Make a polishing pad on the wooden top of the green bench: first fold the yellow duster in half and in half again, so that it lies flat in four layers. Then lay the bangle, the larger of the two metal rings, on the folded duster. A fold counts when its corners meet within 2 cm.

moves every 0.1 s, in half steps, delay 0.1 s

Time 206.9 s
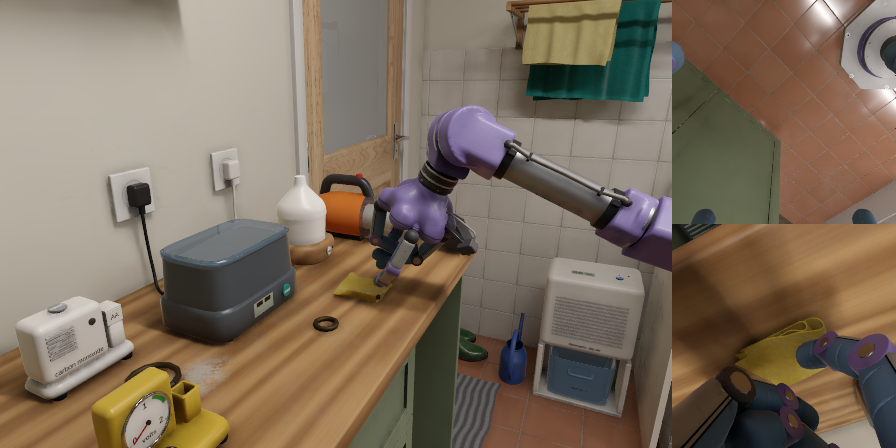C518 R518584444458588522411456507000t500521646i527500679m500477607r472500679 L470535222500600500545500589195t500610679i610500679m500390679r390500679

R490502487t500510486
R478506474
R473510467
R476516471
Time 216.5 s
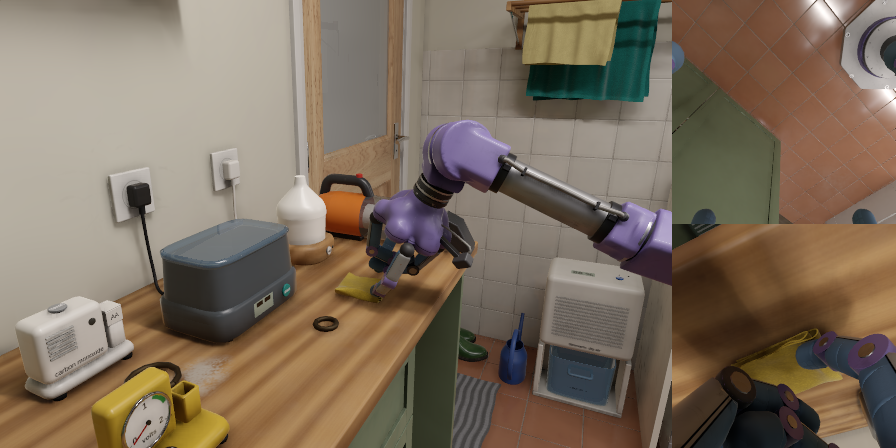C518 R517588444459588525410457505000t500521645i527500679m500476606r458500679 L470535222500600500545500589195t500610679i610500679m500390679r390500679

hold
Rt500510487
R500498500
R500490500t500509486
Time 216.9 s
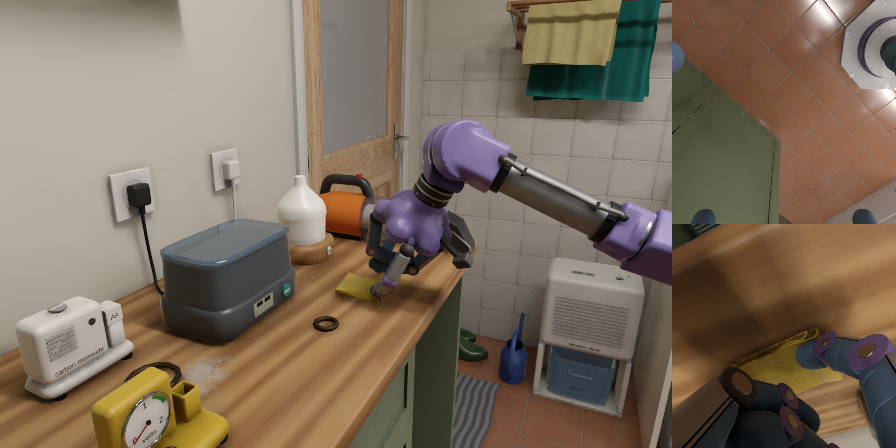C518 R517588444459588525410457505000t500522645i527500679m500477606r458500679 L470535222500600500545500589195t500610679i610500679m500390679r390500679

R498482501500498497500
R499480506500486493500
R501482512499474486500t500509487
R501488519499462478500t500509488
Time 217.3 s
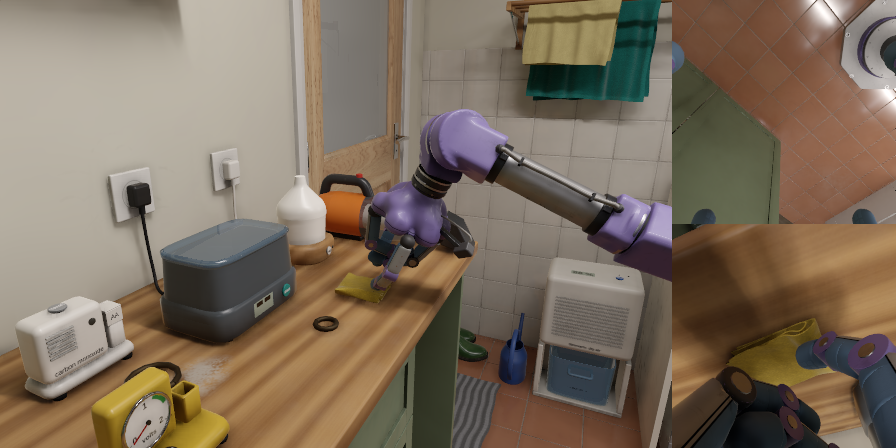C518 R517585446462590521408462496000t500522645i527500679m500476605r458500679 L470535222500600500545500589195t500610679i610500679m500390679r390500679

R500494520498452474500
R499498523497450472500
R501496522498450474500
R500496520498450474500
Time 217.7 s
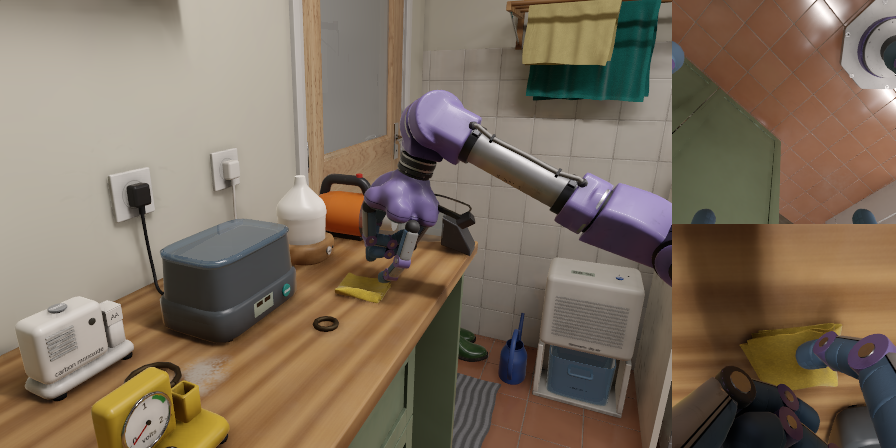C518 R518584450474596508410479463000t500522645i527500679m500476606r458500679 L470535222500600500545500589195t500610679i610500679m500390679r390500679

R501496522500452473500t500509487
R500498520500452473500t500509487
R500498520501454474500
R499498516501460477500
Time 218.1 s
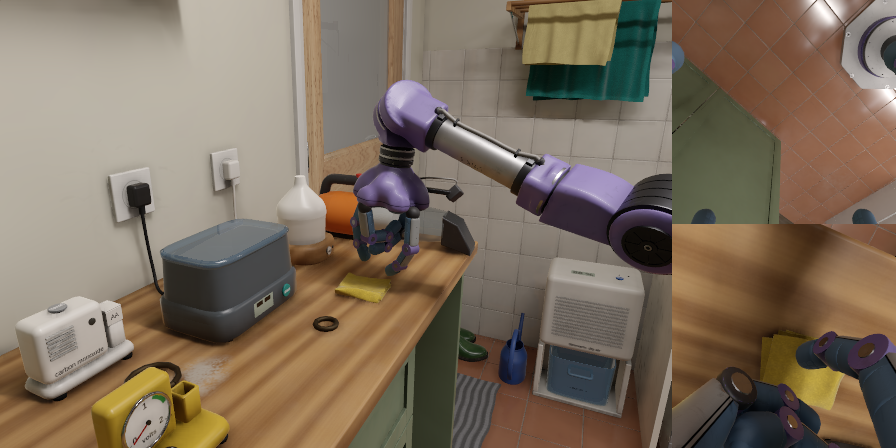C518 R518583454494600500429496430000t500522645i527500679m500476606r458500679 L470535222500600500545500589195t500610679i610500679m500390679r390500679

R500498513500468483500t500509488
R500498507500482490500
hold
hold
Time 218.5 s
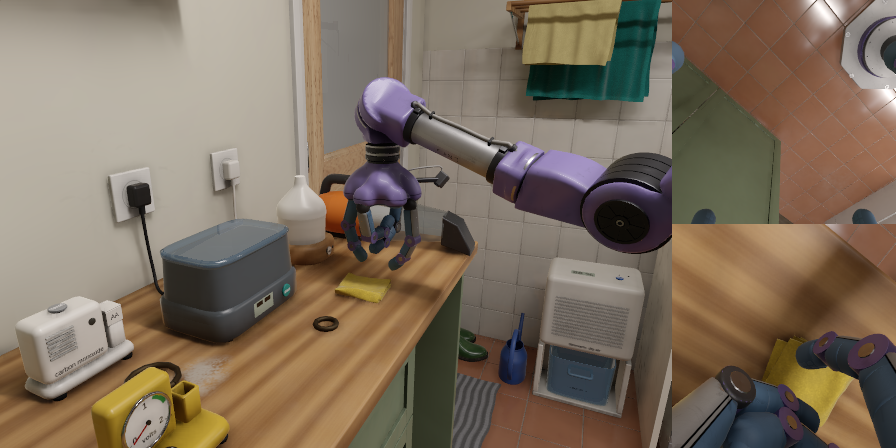C518 R519583456500600499438499422000t500521646i527500679m500476605r458500679 L470535222500600500545500589195t500610679i610500679m500390679r390500679

hold
Rt500509487i493500500r507500501
Rt500509486
Ri493500500r507500501
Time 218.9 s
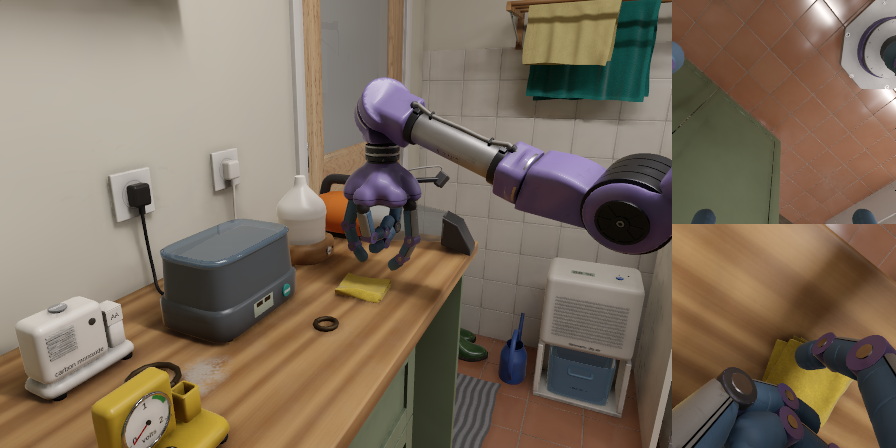C518 R519583456500600500437500422000t500522645i523500679m500476606r462500680 L470535222500600500545500589195t500610679i610500679m500390679r390500679

Rt500509487i493500500r509500500
Rt500509488i493500499r509500499
Rt500509488i493500499
hold
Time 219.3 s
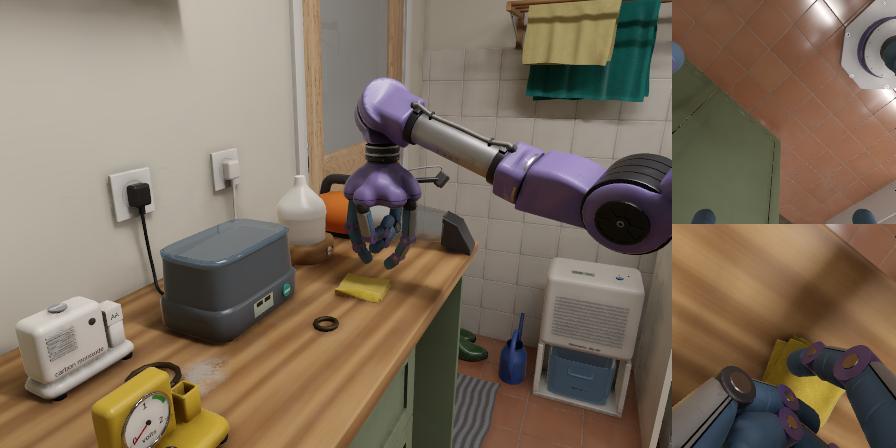C518 R519583456500600500437500422000t500521646i515500679m500476605r472500679 L470535222500600500545500589195t500610679i610500679m500390679r390500679

Ri497500500
hold
Rt500509487
Rt500509487
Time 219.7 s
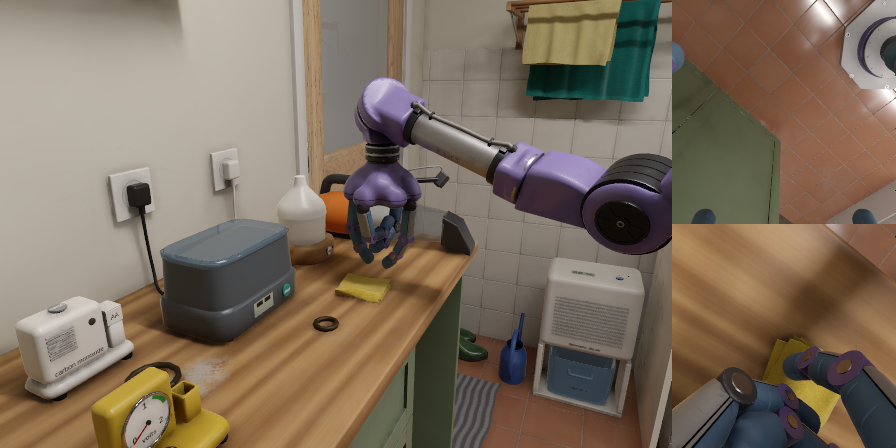C518 R519583456500600500437500422000t500522645i512500679m500476606r473500679 L470535222500600500545500589195t500610679i610500679m500390679r390500679

hold
R500502500500502500500
R508514497500510500500t500509488
R516528495500518500500
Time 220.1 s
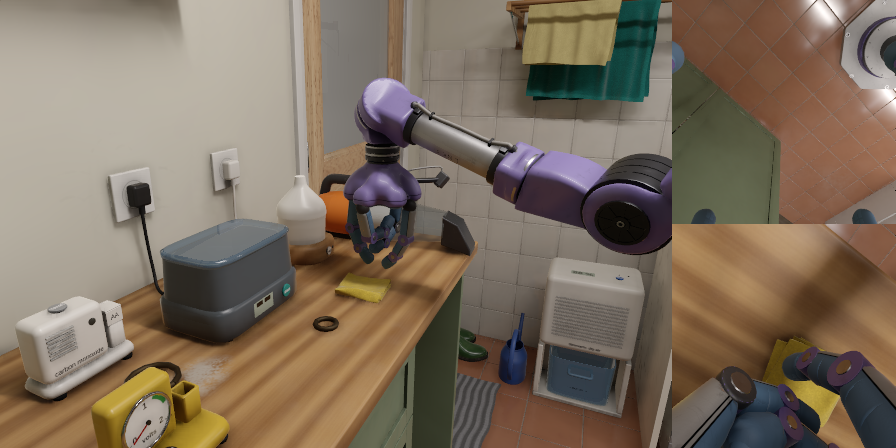C518 R520585455500600500434500425000t500521646i512500679m500476605r473500679 L470535222500600500545500589195t500610679i610500679m500390679r390500679

R516534495500518500500
R510530497500514500500
R506522498t500509487
R502516499t500509487
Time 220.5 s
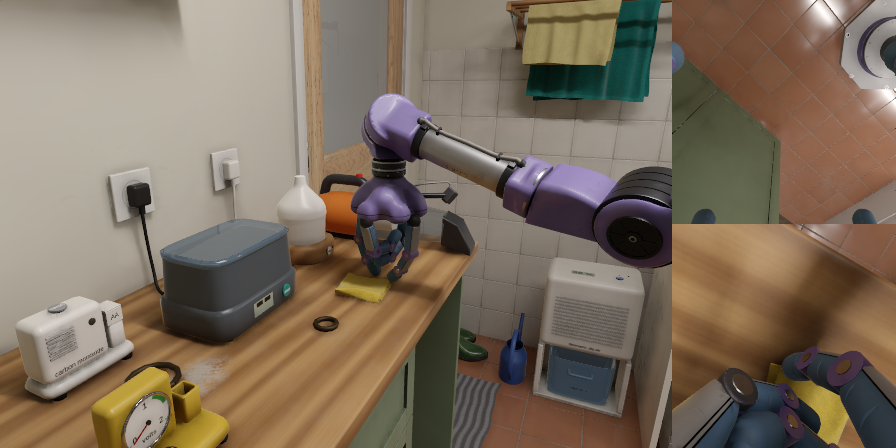C518 R522590455500600500428500431000t500522645i512500679m500477606r473500679 L470535222500600500545500589195t500610679i610500679m500390679r390500679

R500510500
Rt500509487
hold
Rt500509487
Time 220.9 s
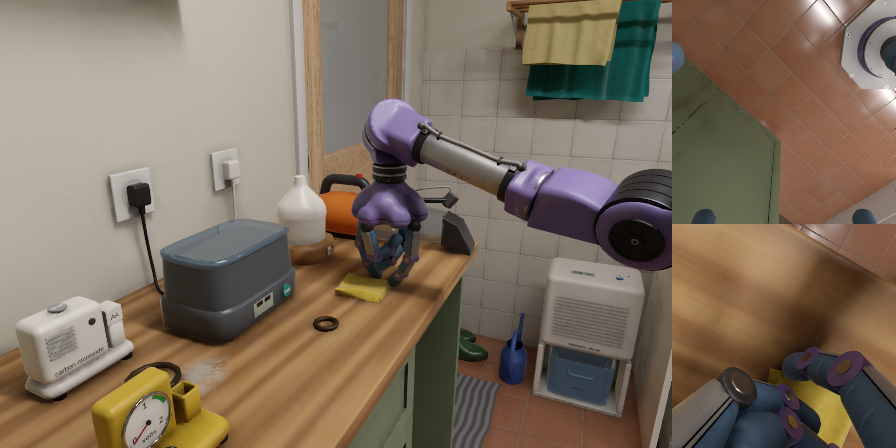C518 R522591455500600500428500431000t500522645i512500679m500476605r473500679 L470535222500600500545500589195t500610679i610500679m500390679r390500679

Rt500509488r507500500
hold
Rr507500500
Rr505500500
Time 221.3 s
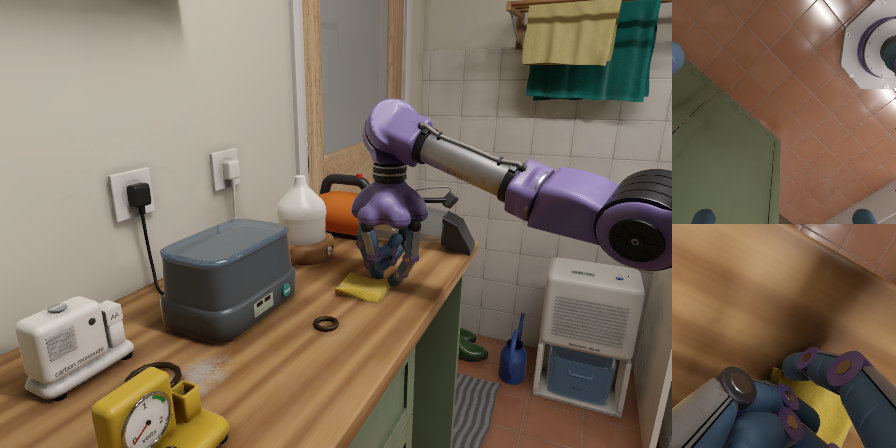C518 R522591455500600500428500431000t500522645i512500679m500477606r480500679 L470535222500600500545500589195t500610679i610500679m500390679r390500679

Rt500509487
hold
hold
Rt500509487
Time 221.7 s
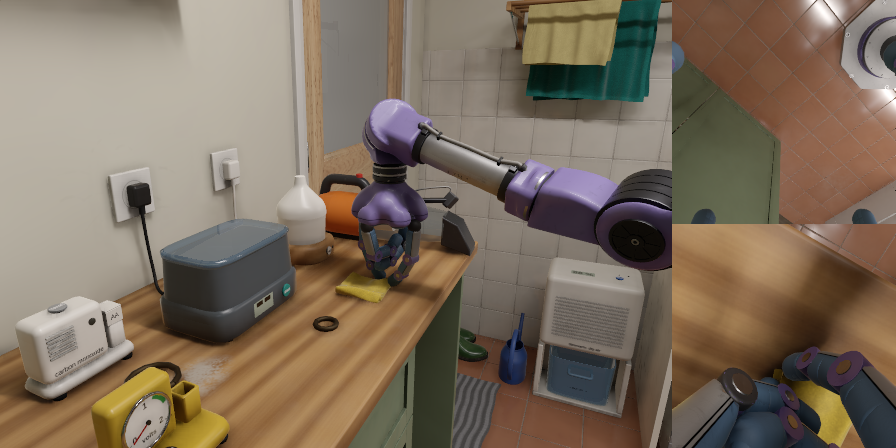C518 R522591455500600500428500431000t500522645i512500679m500476605r483500679 L470535222500600500545500589195t500610679i610500679m500390679r390500679

Rt500509487
Rt500509488
Rt500509487
hold
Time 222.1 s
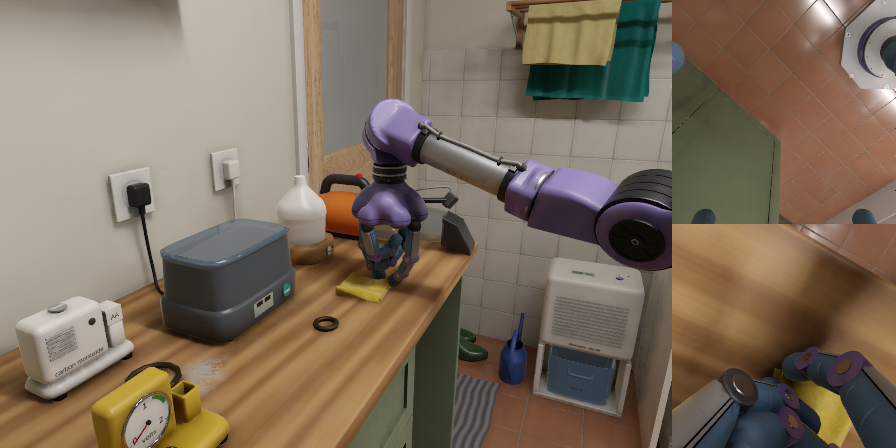C518 R522591455500600500428500431000t500522644i512500679m500477606r483500679 L470535222500600500545500589195t500610679i610500679m500390679r390500679

hold
R500492500
R500484500t500509487
R494472502
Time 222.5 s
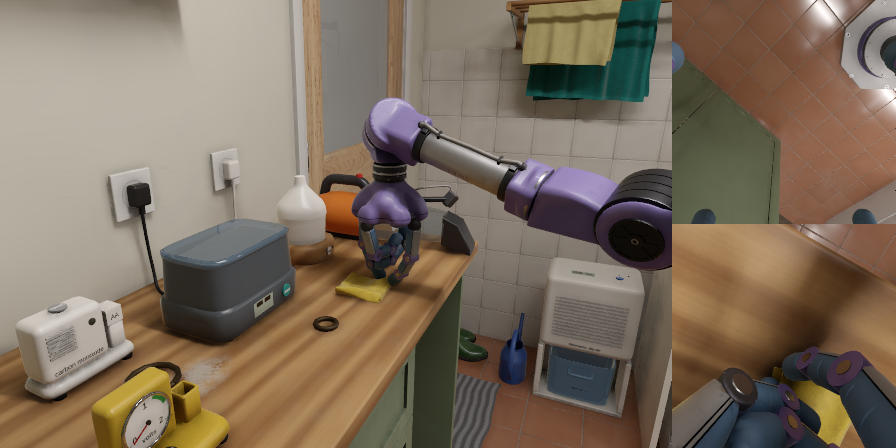C518 R522590455500600500428500431000t500522645i512500679m500476605r483500679 L470535222500600500545500589195t500610679i610500679m500390679r390500679

R488466501t500509488
R485466504m500499505
R487472502
R491484502t500508487
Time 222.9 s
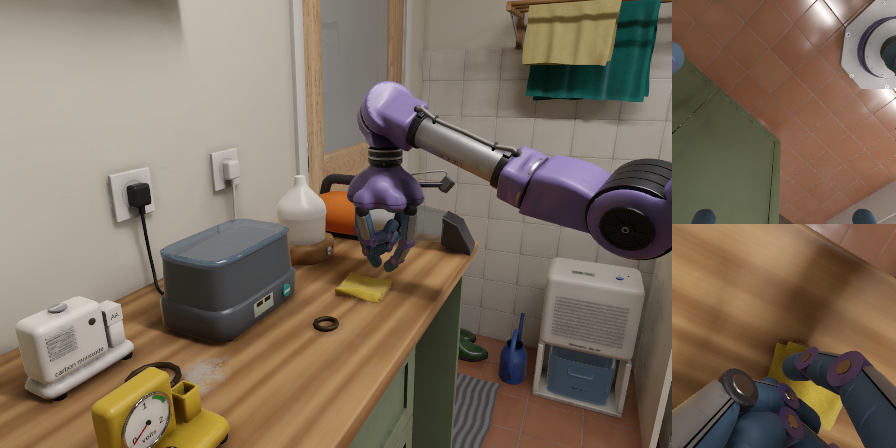C518 R519583455500600500428500431000t500522645i512500679m500477606r483500679 L470535222500600500545500589195t500610679i610500679m500390679r390500679

hold
hold
Rt500509487
Rr493500500
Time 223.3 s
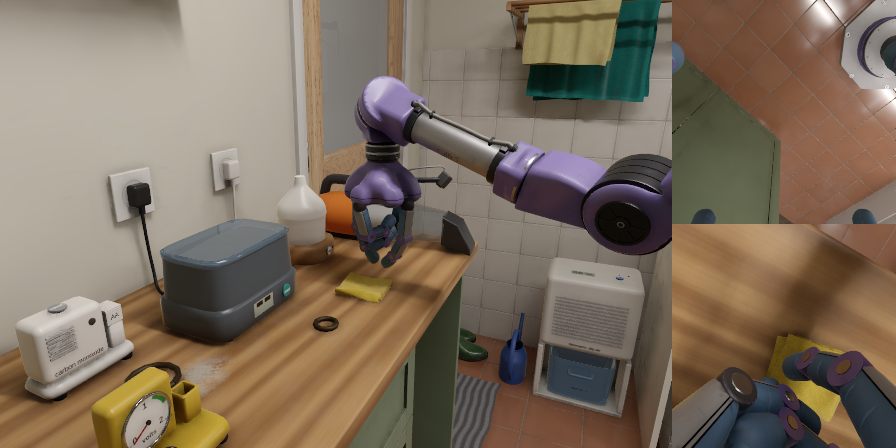C518 R519582455500600500428500431000t500522644i512500679m500476605r483500679 L470535222500600500545500589195t500610679i610500679m500390679r390500679

Rt500509488
Rt500509489r493500500
Rt500509488r492500500
Rt500508487
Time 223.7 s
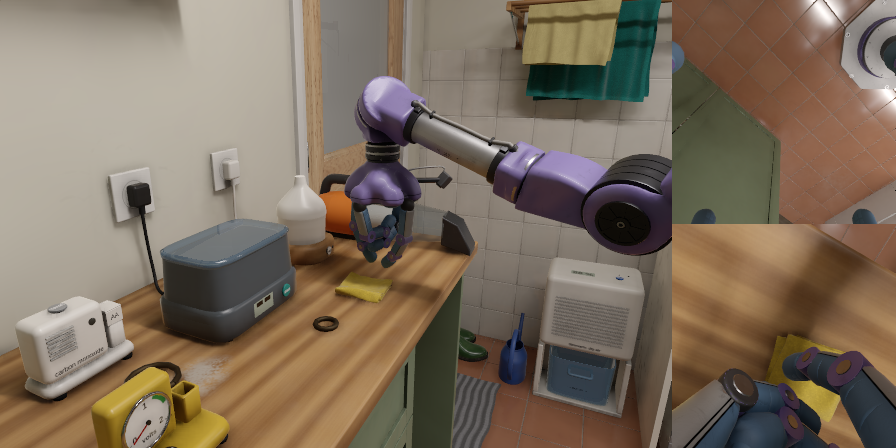C518 R519582455500600500428500431000t500522645i512500679m500477606r475500678 L470535222500600500545500589195t500610679i610500679m500390679r390500679

Rt500508488
Rt500508487
Rt500509487
hold
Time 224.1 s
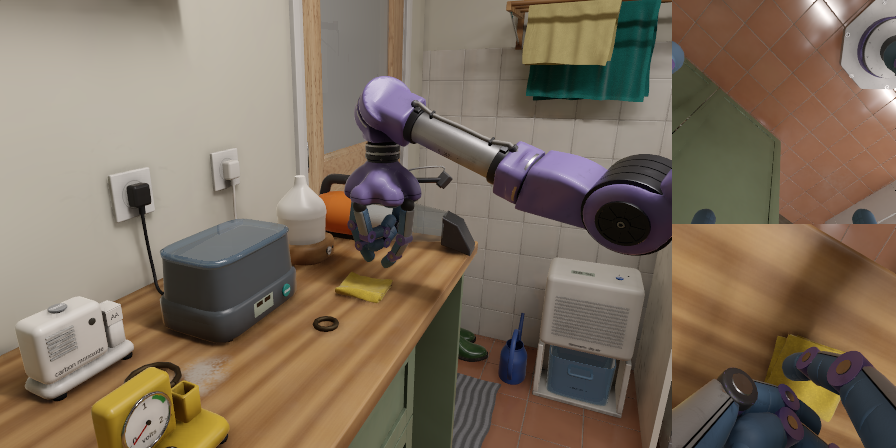C518 R519582455500600500428500431000t500522644i512500679m500477605r471500679 L470535222500600500545500589195t500610679i610500679m500390679r390500679

Rt500509488
hold
Rt500509488
Rt500509488
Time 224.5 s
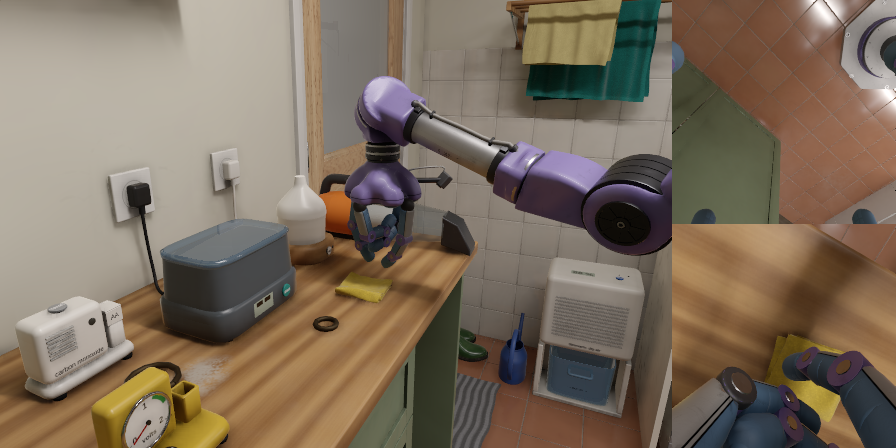C518 R519582455500600500428500431000t500522646i512500679m500476604r471500679 L470535222500600500545500589195t500610679i610500679m500390679r390500679

R502502499500502500500
R505510496500508500500
R510520493500516500500
R513528490500522500500t500509487
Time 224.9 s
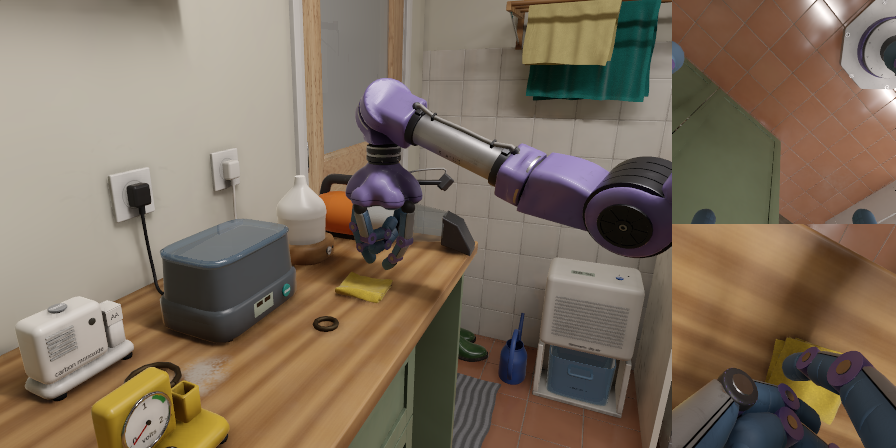C518 R520585454500600500422500437000t500522645i512500679m500477605r471500679 L470535222500600500545500589195t500610679i610500679m500390679r390500679

R511530492500524500500
R508526494500516500500
R503520498500508500500t500509487
R502514499
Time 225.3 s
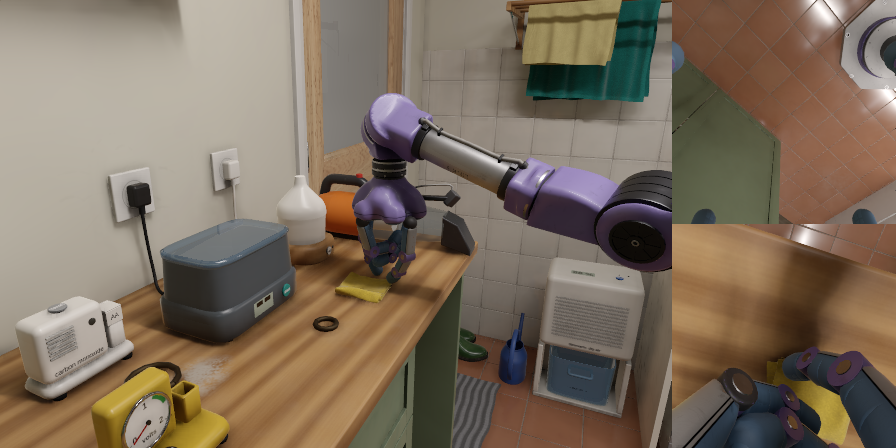C518 R522590453500600500416500446000t500522645i512500679m500476605r471500679 L470535222500600500545500589195t500610679i610500679m500390679r390500679

R500510500t500509488
R500506500
Rt500509487
hold
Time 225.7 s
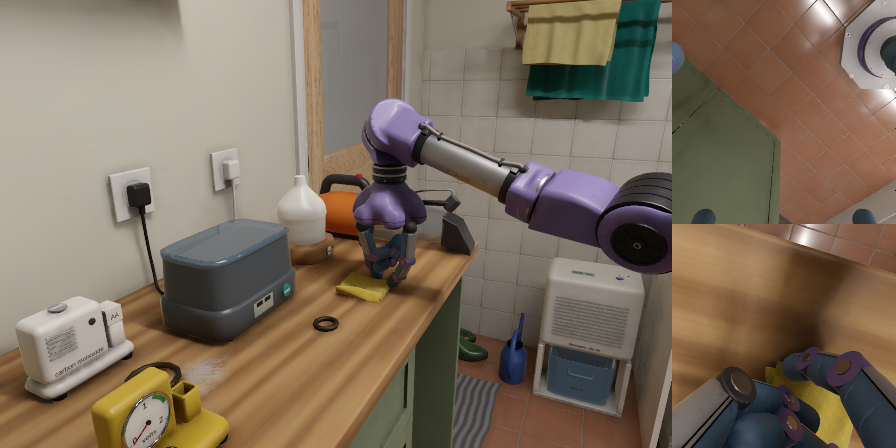C518 R522591453500600500416500446000t500522646i512500678m500476604r471500679 L470535222500600500545500589195t500610679i610500679m500390679r390500679

hold
Rt500509487r507500500
hold
Rr507500500
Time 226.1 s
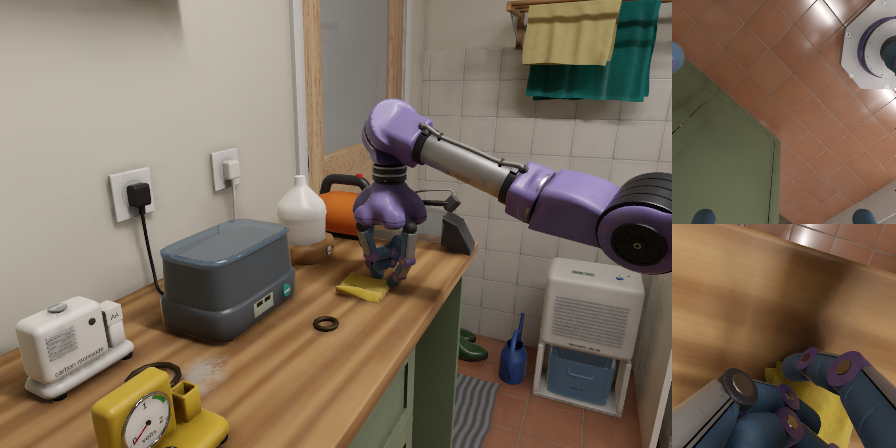C518 R522591453500600500416500446000t500522645i512500678m500477605r476500679 L470535222500600500545500589195t500610679i610500679m500390679r390500679

Rt500509487r507500500
Rr506500500
Rt500509488
hold
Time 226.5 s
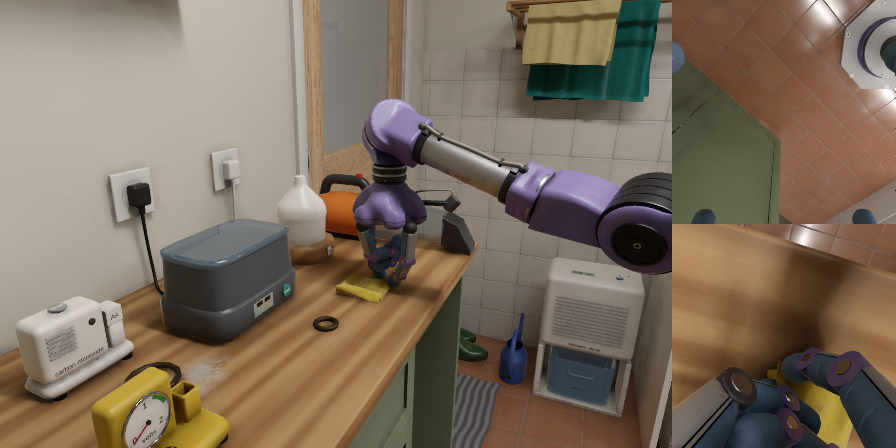C518 R522591453500600500416500446000t500522645i512500678m500477605r482500679 L470535222500600500545500589195t500610679i610500679m500390679r390500679

hold
Rt500508488
hold
Rt500508488
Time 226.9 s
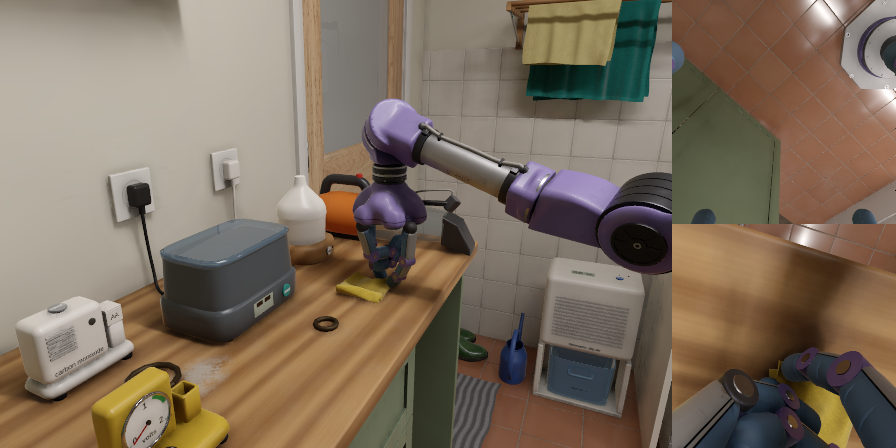C518 R522591453500600500416500446000t500522644i512500678m500477605r482500679 L470535222500600500545500589195t500610679i610500679m500390679r390500679

Rt500508487
R500500500
R500494500t500509488
R497484500t500509489
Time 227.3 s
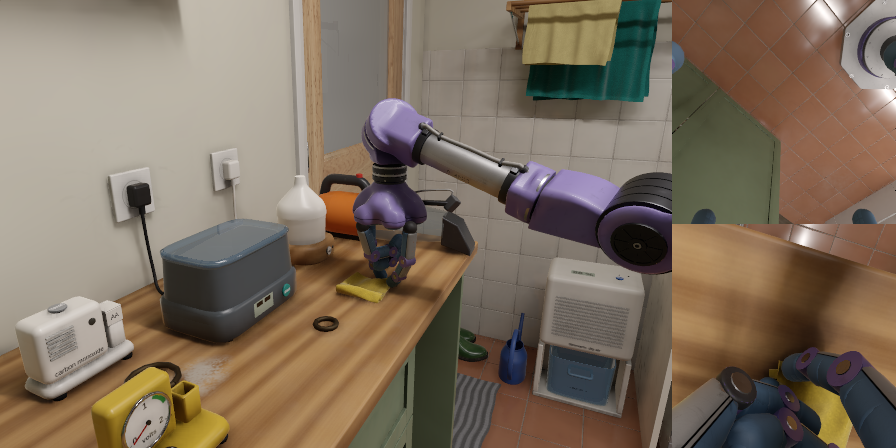C518 R522591453500600500416500446000t500522644i512500679m500476604r482500679 L470535222500600500545500589195t500610679i610500679m500390679r390500679

R493472500t500509488
R486464501t500508488
R483464500
R484470499t500508488
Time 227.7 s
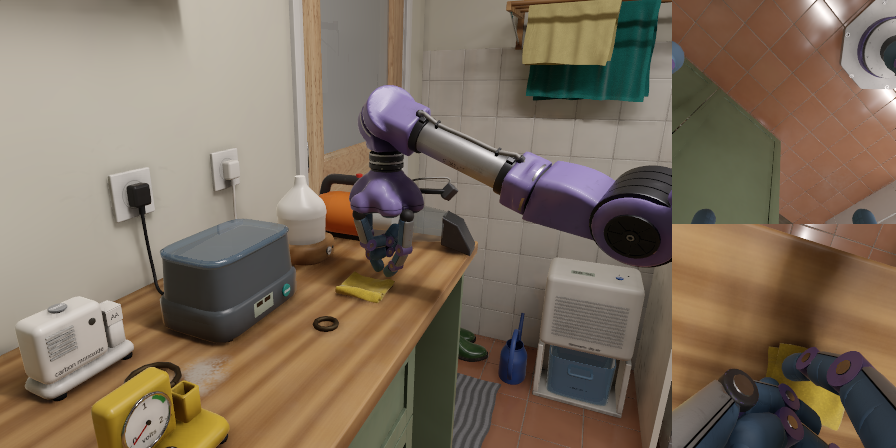C518 R519584453500600500416500446000t500522644i512500679m500477605r483500679 L470535222500600500545500589195t500610679i610500679m500390679r390500679

R491484502t500508487
hold
R500500500t500509488
Rt500509489
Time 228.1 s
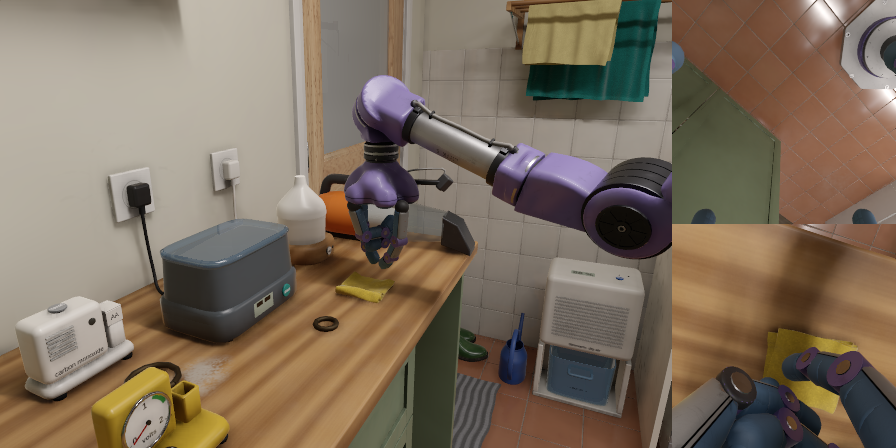C518 R518582453500600500416500446000t500522644i512500679m500477605r483500679 L470535222500600500545500589195t500610679i610500679m500390679r390500679

R498500497
R487498480500508503500t500508488
R475494456499516506500
R461490434499524508500
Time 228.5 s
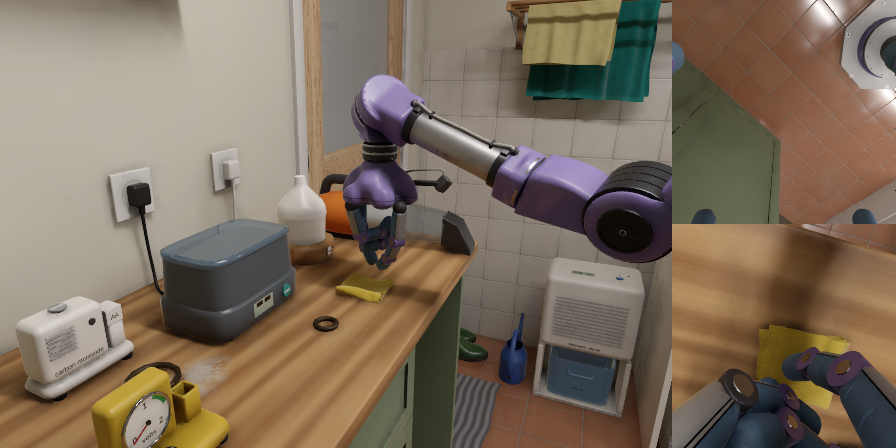C518 R515581449498600500413498451000t500522644i512500679m500477605r483500679 L470535222500600500545500589195t500610679i610500679m500390679r390500679

R452490421497530510500t500508487
R447488415496532511500
R446488410497532512500t500509488
R446488410497534512500t500509490m500499506
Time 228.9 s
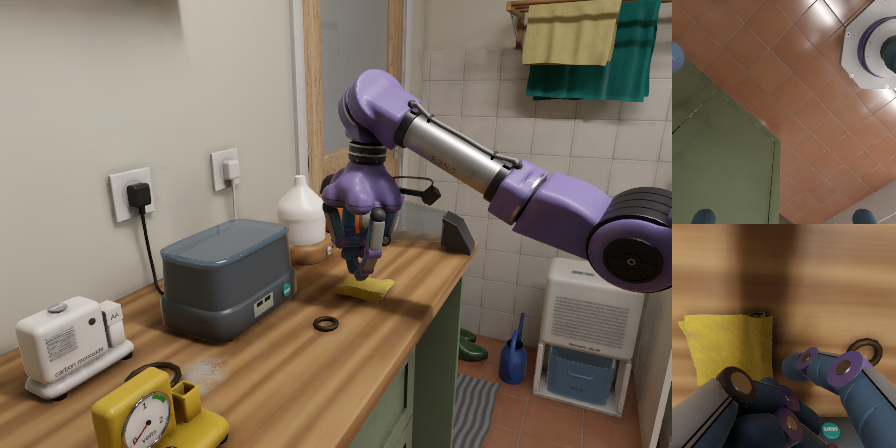C518 R504579431489599500405490472000t500522644i512500679m500476604r483500679 L470535222500600500545500589195t500610679i610500679m500390679r390500679

R445490412496534511500t500509489
R440492415497534510500t500508488
R434498417497534510500t500508488
R430502422498536507500t500508488
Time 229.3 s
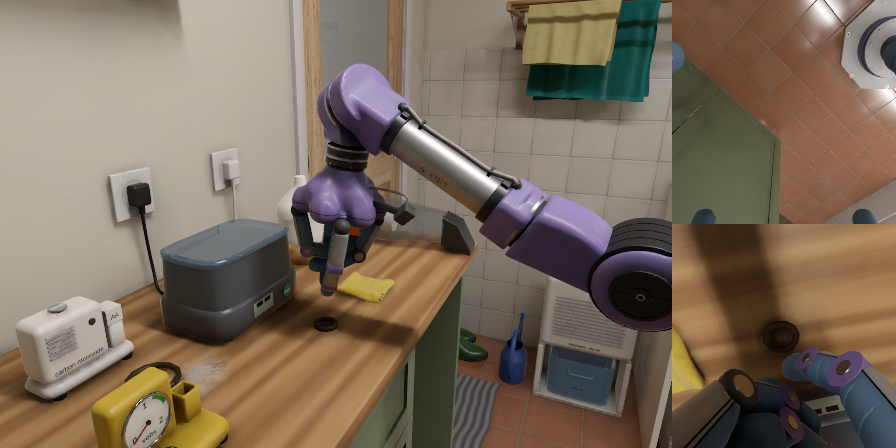C518 R491577412482598502402482498000t500522644i512500679m500477605r483500679 L470535222500600500545500589195t500610679i610500679m500390679r390500679

R429502428499536506500t500508487
R428502426499536506500
R427504425499536506500t500509488
R425502426499536506500t500509489
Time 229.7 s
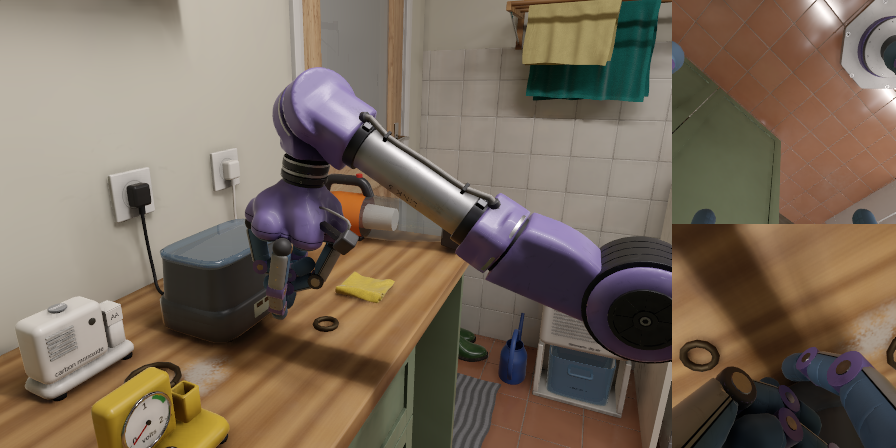C518 R475578397480598506405479524000t500522644i512500679m500476604r483500679 L470535222500600500545500589195t500610679i610500679m500390679r390500679

R423504430499532506500
R420508445501522504500t500508488
R415510459502512503500
R417512472
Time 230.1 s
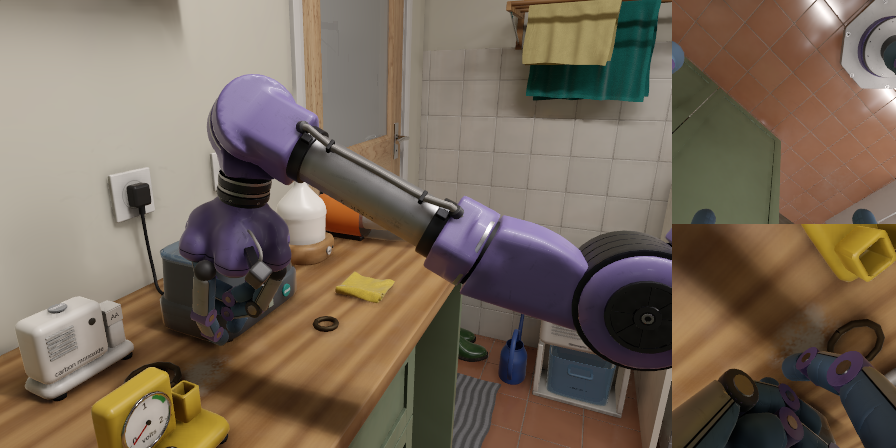C518 R456580383479597510412477541000t500522644i512500679m500477604r483500679 L470535222500600500545500589195t500610679i610500679m500390679r390500679

R423516483t500508487
R430520492500498503500
R439522498t500509489
R455522503
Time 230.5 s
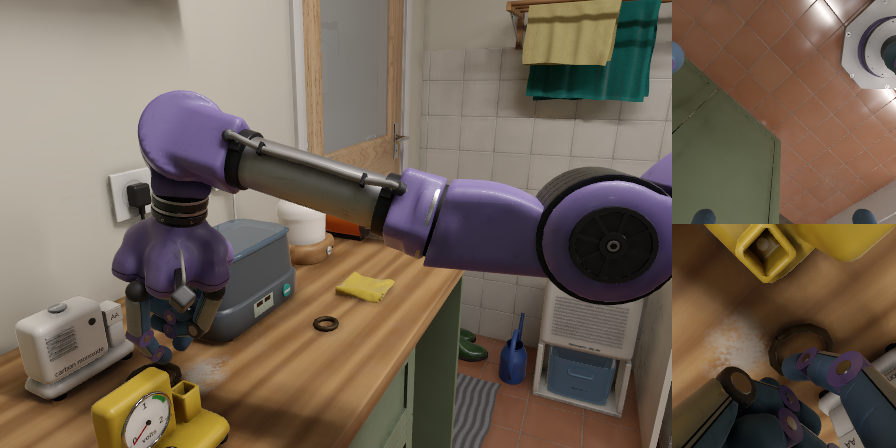C518 R443583381479597510412477541000t500522644i512500679m500476604r483500679 L470535222500600500545500589195t500610679i610500679m500390679r390500679

R470518507
R486510508t500508488
hold
hold
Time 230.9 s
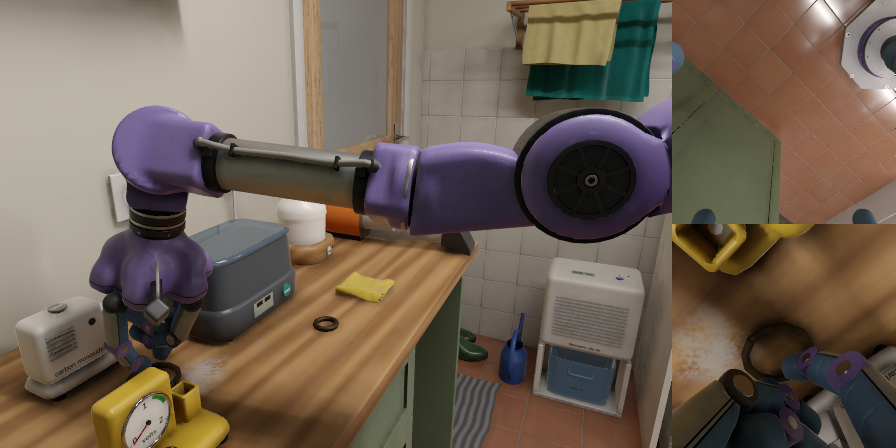C518 R439586382478597510412476541000t500522644i512500679m500477604r483500679 L470535222500600500545500589195t500610679i610500679m500390679r390500679

Rt500508487
R501504502
R501516502t500509489
R502528503
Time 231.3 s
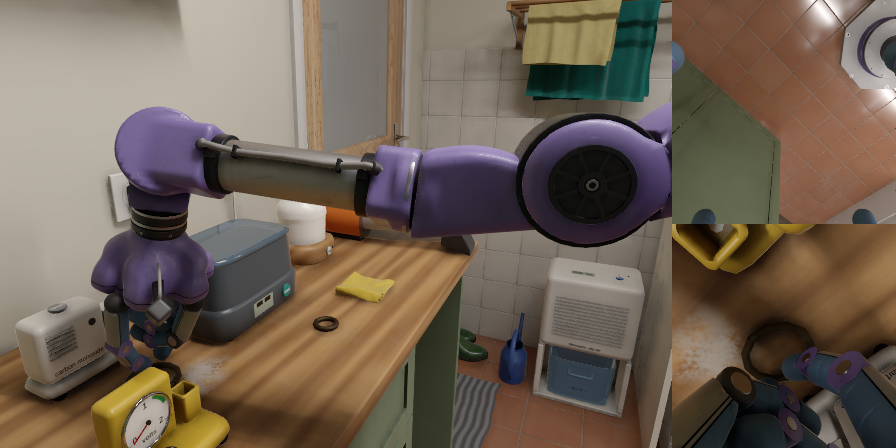C518 R439587382478597510412476541000t500522644i512500679m500476604r483500679 L470535222500600500545500589195t500610679i610500679m500390679r390500679

R507528502
R514520502t500508488
R526510501
R540504503
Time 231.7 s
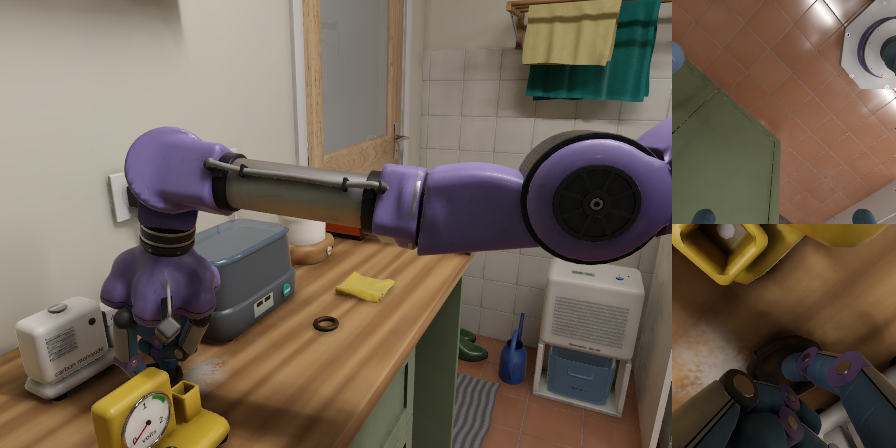C518 R443591383478597510412476541000t500522644i512500679m500477604r483500679 L470535222500600500545500589195t500610679i610500679m500390679r390500679

R550502508t500508487
R556500516
R559500519t500508489
R560502518i501500501m500499506
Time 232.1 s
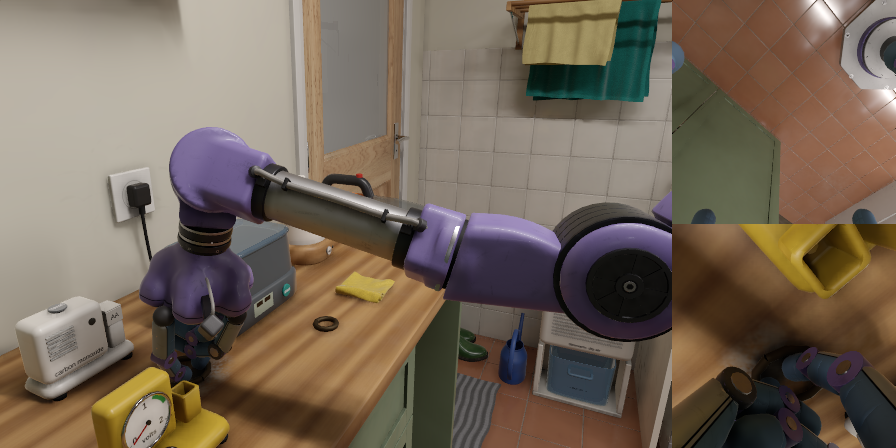C518 R455591386477597510412475541000t500522644i512500679m500476604r483500679 L470535222500600500545500589195t500610679i610500679m500390679r390500679

R562502509i501500500
R562500499500498497500t500508487
R554500495497492492500
R545500494496486488500
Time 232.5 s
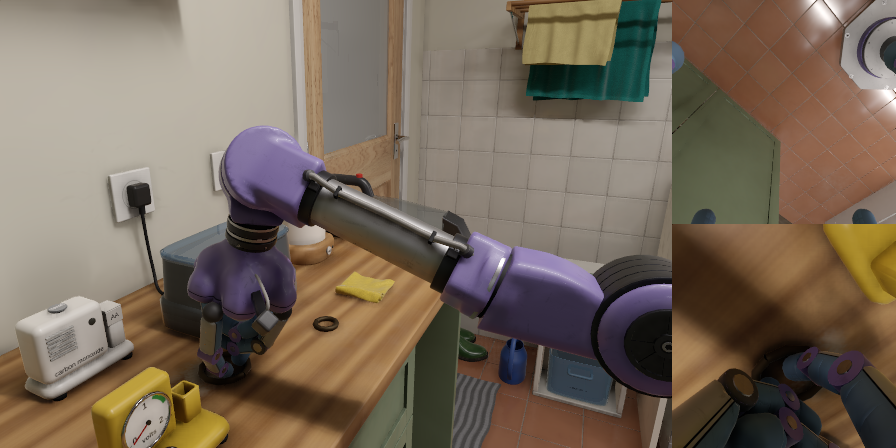C518 R466591386479597509411477538000t500522643i512500679m500476604r483500679 L470535222500600500545500589195t500610679i610500679m500390679r390500679

R538498494495484486500t500508487
R532494493495484486500t500508488
R516480498496488491500t500508489
R504466502497492492500t500509490
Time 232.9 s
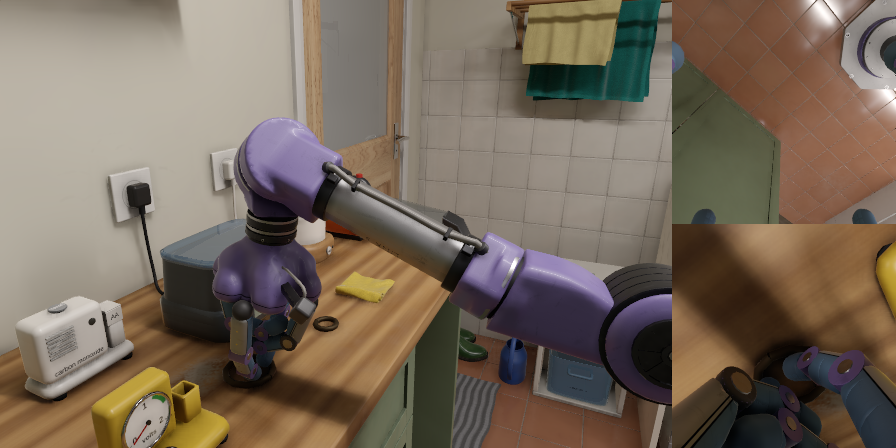C518 R473588385486599504405485528000t500522643i513500679m500476604r483500679 L470535222500600500545500589195t500610679i610500679m500390679r390500679

R504458502497488490500t500509489
R511460502496480485500t500508487
R510474503497484490500t500508488
Rt500508487
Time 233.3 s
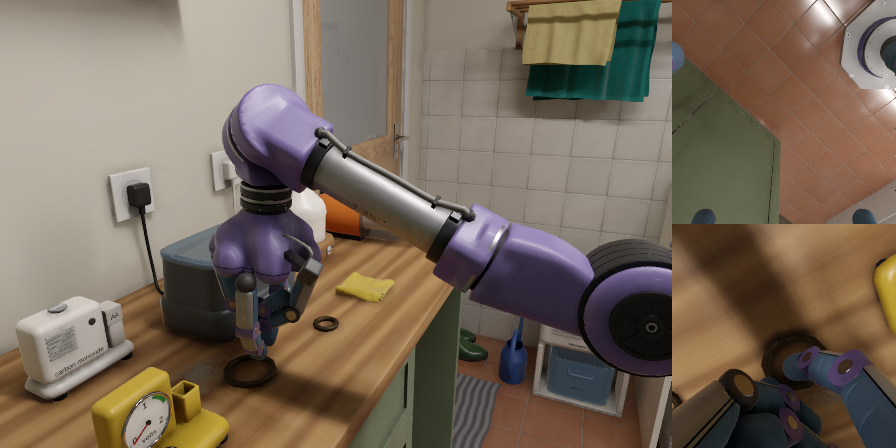C518 R475582385492600502402492519000t500523643i513500679m500476604r483500679 L470535222500600500545500589195t500610679i610500679m500390679r390500679

hold
Rt500508488
Rt500495503i531500510m500511534r466500510
R500502500499498498500t500464518i598500502m500539555r396500497
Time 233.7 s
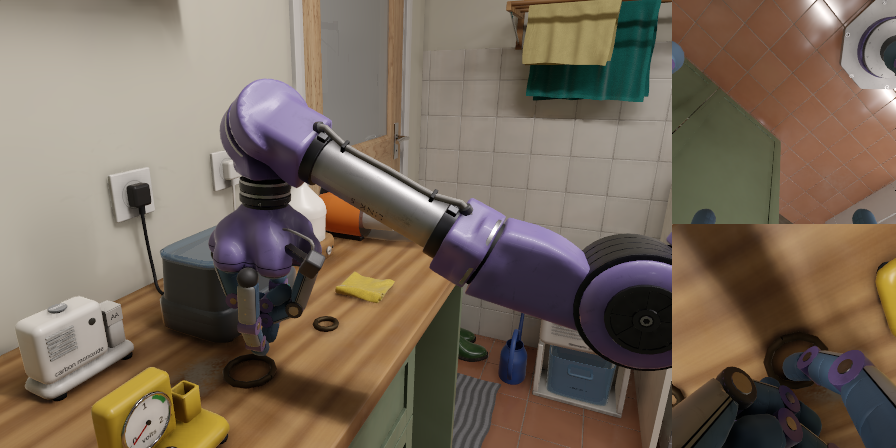C518 R475582385493600501402493519000t500518647i529500685m500477613r465500686 L470535222500600500545500589195t500610679i610500679m500390679r390500679

R501502502500494497500t500461519i620500482r379500477
R502504503499490496500r418500475
R504504505498488494500t500487501i542500479m500524517r466500481
R504506505500486493500t500493500i516500489m500513509r487500490
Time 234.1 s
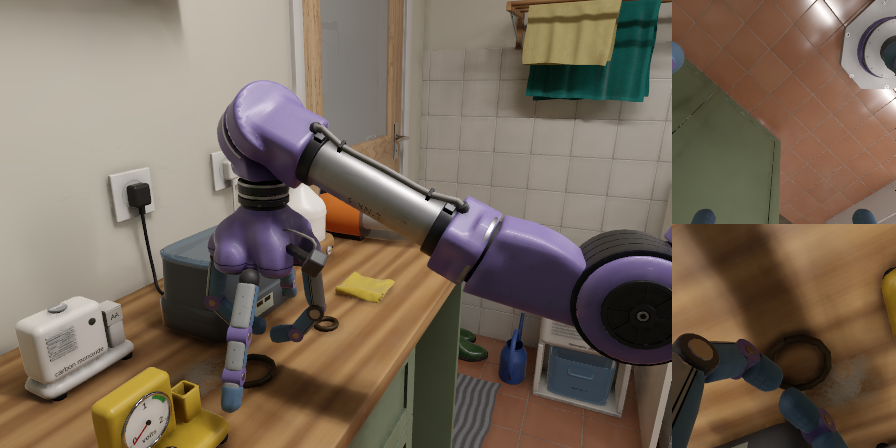C518 R475583386497600500401497511016t500481663i636500666m500517659r363500665 L470535222500600500545500589195t500610679i610500679m500390679r390500679

R504508505501486494500i512500491m500508505r490500492
R502506503499488496500
R502504503499492496500
hold
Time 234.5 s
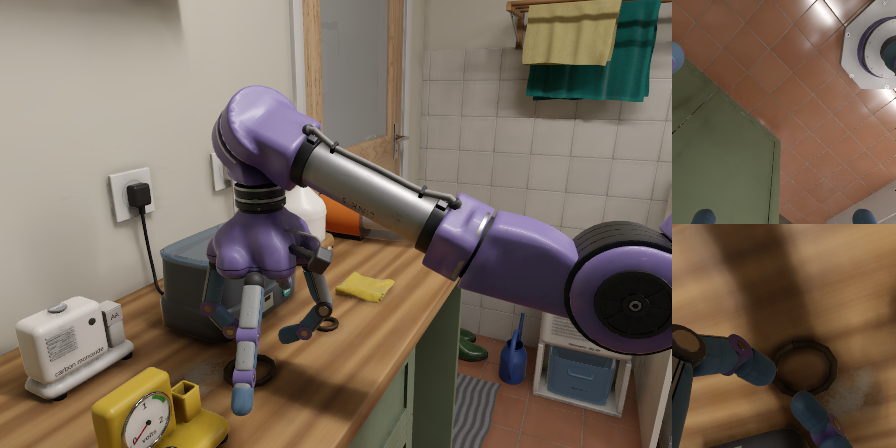C518 R476584387500600500400500504025t500478663i645500658m500522663r354500658 L470535222500600500545500589195t500610679i610500679m500390679r390500679

hold
hold
R500514500
R500528500
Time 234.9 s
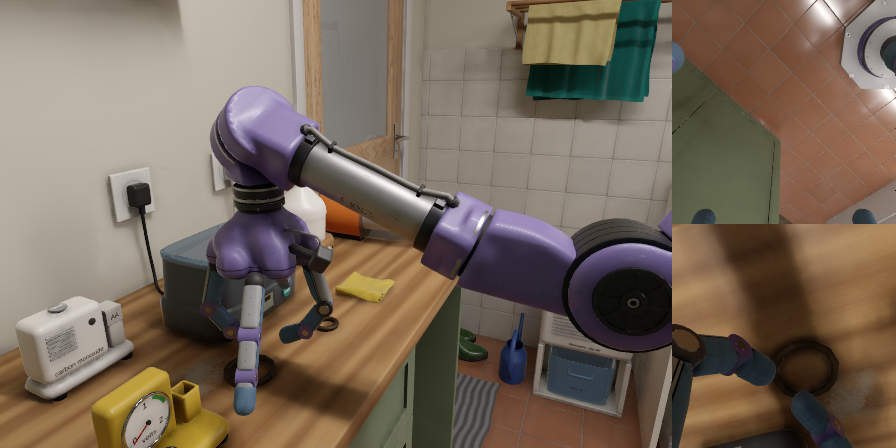C518 R476586387500600500400500503025t500478663i646500658m500522663r354500658 L470535222500600500545500589195t500610679i610500679m500390679r390500679

R501540502
R501542502
R500538500
R500528500
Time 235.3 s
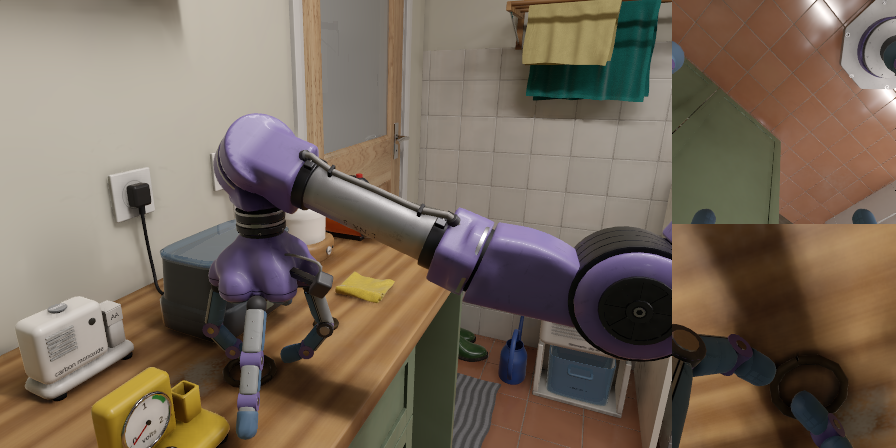C518 R476594387501600500400501503025t500478663i646500658m500522663r354500658 L470535222500600500545500589195t500610679i610500679m500390679r390500679

R500518500
R500514500
hold
hold
